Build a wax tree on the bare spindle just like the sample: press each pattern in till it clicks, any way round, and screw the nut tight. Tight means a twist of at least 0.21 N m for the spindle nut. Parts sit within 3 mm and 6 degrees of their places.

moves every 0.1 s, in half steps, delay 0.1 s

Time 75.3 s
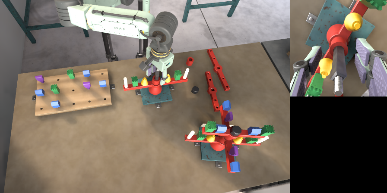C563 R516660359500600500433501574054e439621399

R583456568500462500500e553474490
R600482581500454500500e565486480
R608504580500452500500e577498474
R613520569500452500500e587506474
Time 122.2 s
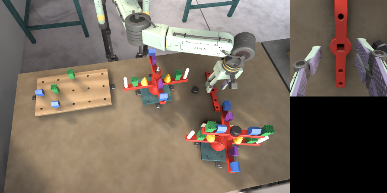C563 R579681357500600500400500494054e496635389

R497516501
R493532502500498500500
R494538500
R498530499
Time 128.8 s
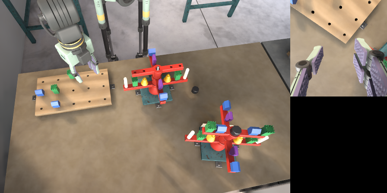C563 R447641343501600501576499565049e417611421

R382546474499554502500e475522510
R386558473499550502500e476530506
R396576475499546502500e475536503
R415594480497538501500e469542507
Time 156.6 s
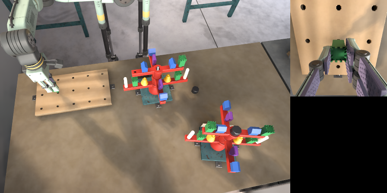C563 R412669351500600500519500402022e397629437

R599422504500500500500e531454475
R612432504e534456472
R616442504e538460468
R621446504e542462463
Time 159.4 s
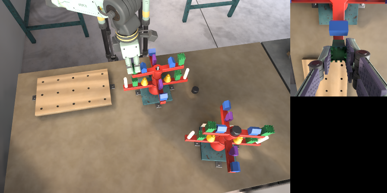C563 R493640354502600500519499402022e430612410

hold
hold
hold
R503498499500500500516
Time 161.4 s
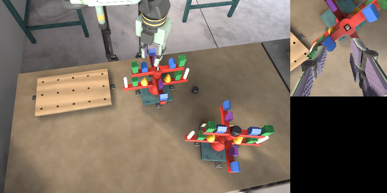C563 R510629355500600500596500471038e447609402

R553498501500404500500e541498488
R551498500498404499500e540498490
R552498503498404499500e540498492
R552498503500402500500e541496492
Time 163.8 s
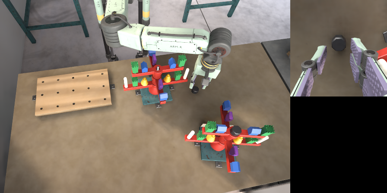C563 R559679357500600500404500527038e476635386

R500500500
hold
R500504500
R500520500500498500500
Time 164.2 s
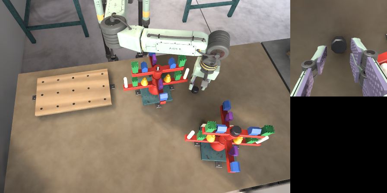C563 R560680357500600500404500527038e475636386

R499536502
R500536500500498500500
R500526500
R500514500
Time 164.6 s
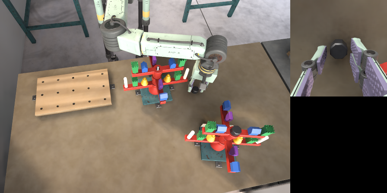C563 R560686357500600500403500526038e475640385

hold
hold
R500500500500500500462
hold
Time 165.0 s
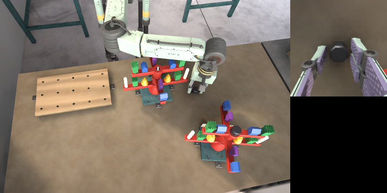C563 R560687357500600500403500526037e475640385

hold
hold
hold
hold
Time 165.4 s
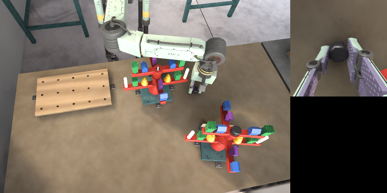C563 R560687357500600500403500526027e475640385

hold
R498484499e501484503
R498458499
R496422499500498500500
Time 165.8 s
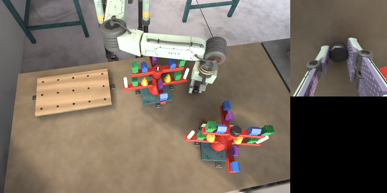C563 R559683357500600500403500526027e475637386

R493396495499494502500e512448513
R483380489499486502500e511440517
R470378482500478500500e506444517
R455388472500468500500e500452517
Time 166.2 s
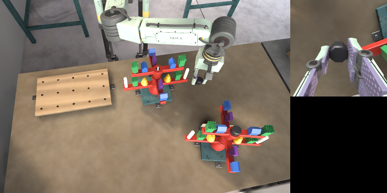C563 R556659355500600500401500516027e477626389

R442396463500460500500e495456518
R429404462500448500500e487460517
R417412470499440502500e475454520
R405428491499432502500e445450526
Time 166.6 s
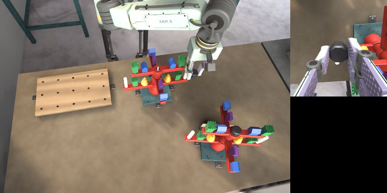C563 R541638348500600500402500480027e473617393

R394444519499424502500e412454533
R397476540500426500500e395478528
R405510551502430501500e389508522
R434540543504450501500e412528511
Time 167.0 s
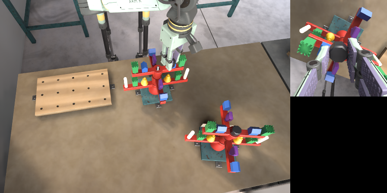C563 R519632355500600499427499432027e452612399

R467554524504474501500e446534501
R489544511502490501500
R497522503
hold
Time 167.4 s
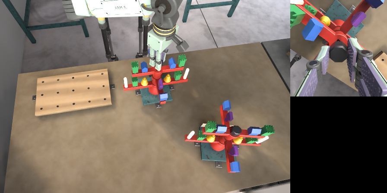C563 R515640358500600500435500424027e444617399

hold
R502502501
R502510501500504500500
R500520500500510500500
R501524498500512500500
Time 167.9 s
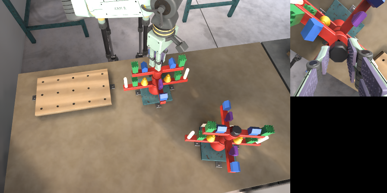C563 R515642358500600500434500425027e443618399

R501522498500516500500
R500514500500542500500e493492508
R500506500500572500500e492478514
R500506500500596500500
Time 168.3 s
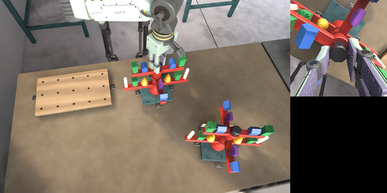C563 R515645358500600500417500444027e442616400

R500506500500610500500e497468520
R500506500500620500500
R500504500500624500500e498488510
R500504500500622500500e499506497
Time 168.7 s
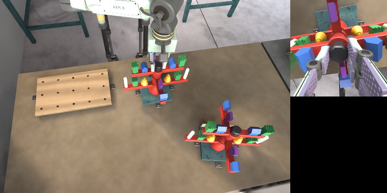C563 R515645358500600500402500521027e442611403

R500504500500622500500
R500504500500624500500e498500499
R500504500500624500500
R500502500500620500500e499504497
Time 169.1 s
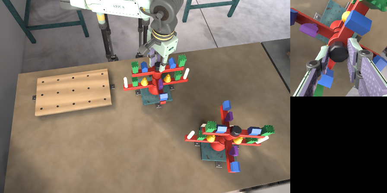C563 R515645358500600500456500590027e442611403

R500502500500620500500
R500502500500622500500e501504498
R500502500500620500500e500508496
R500502500500622500500
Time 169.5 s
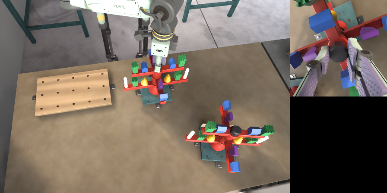C563 R515645358500600500543500590027e442612403

R500502500500618500500e500498500
R500502500500620500500
R500502500500620500500e501506496
R500502500500622500500
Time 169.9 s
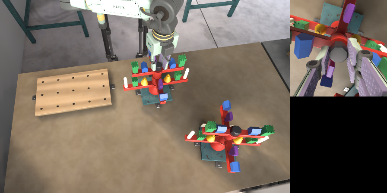C563 R515645358500600500597500524027e442611403

R500502500500620500500e500506496
R500502500500622500500
R500502500500622500500e501502498
R500502500500620500500e501504498
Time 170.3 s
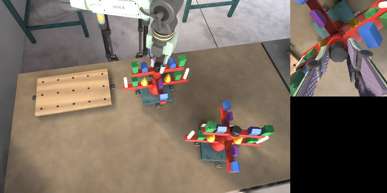C563 R515645358500600500579500438027e442611403

R500502500500618500500e500502500
R500502500500622500500
R500502500500610500500
R500502500500570500500
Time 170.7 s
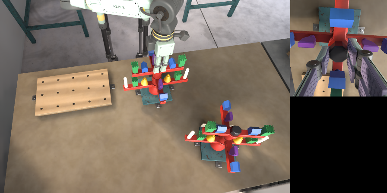C563 R515645358500600500503500400027e442609405

hold
R500502500500504500500
hold
R500502500500498500510
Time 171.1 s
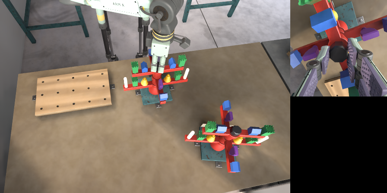C563 R515645358500600500482500402027e442608405

R500502500500498500506
hold
hold
R501494498
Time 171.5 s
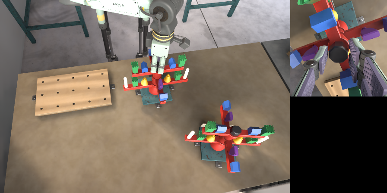C563 R515645358500600500482500402033e442608405

R501470498e510482506
R502446501500496500500
R501446503500474500500
R500462500500446500500
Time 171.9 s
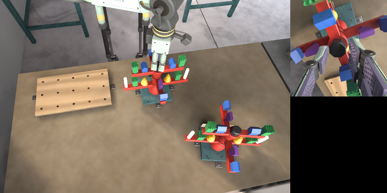C563 R515637358500600500486500401033e444605406

R499484497500418500500e508516486
R500496500500396500500e503526482
R499500502499386502500
R500500500499386502500
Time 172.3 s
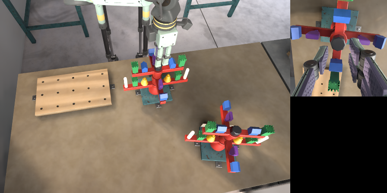C563 R515634358500600500549500413033e445610402

R500502500500388500500e505528481
R500502500500388500500e502516490
R500500500500388500500e501504496
R500500500500384500500e503500497
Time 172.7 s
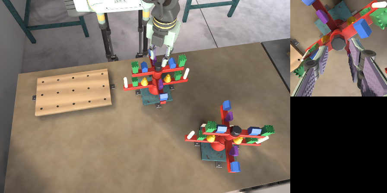C563 R515634358500600500598500478033e446614400

R500500500500386500500e503500499
R500500500499388502500e503500499
R500500500500388500500e503498499
R500500500500388500500e500498500
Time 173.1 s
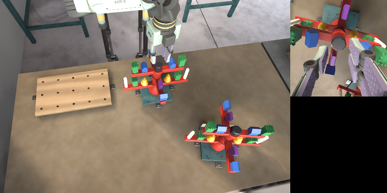C563 R515634358500600500581500558033e446614399

R500500500500386500500e500500500
R500500500500388500500e500500500
R500500500500388500500e500500500
R500500500500386500500e500500500
